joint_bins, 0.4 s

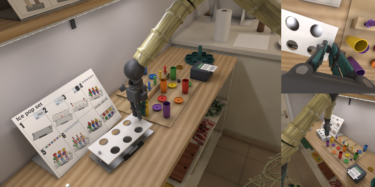R joints 129 5 30 93 -37 -48 67, 783 -8 962, 0 0 -100, -40 -92 0, 16. Torso joints 644. Base. Camera 492 711 1616, 29 -76 -58, -95 -30 -8

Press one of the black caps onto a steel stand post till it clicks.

126 127 127 128 128 131 129 0 128 128 128 128
